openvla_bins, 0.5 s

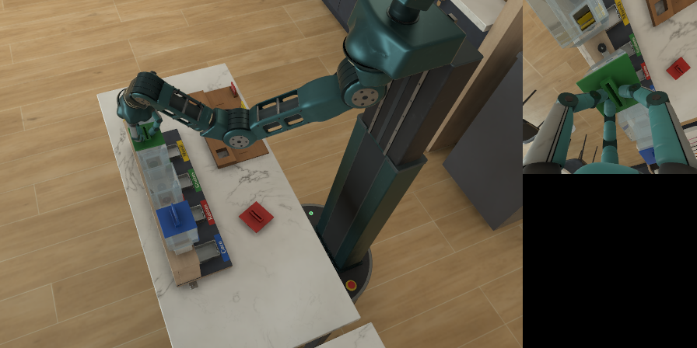R -342 -117 1256, -6 54 84, 80 53 -28, 15, tips 0 -12 150, 21 12 153, -10 6 152. Base. Camera 1347, 6 -55 -83

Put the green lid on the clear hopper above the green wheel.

129 132 135 128 132 125 1 128 128 128 128 128 128 128 129 129 128 128 128
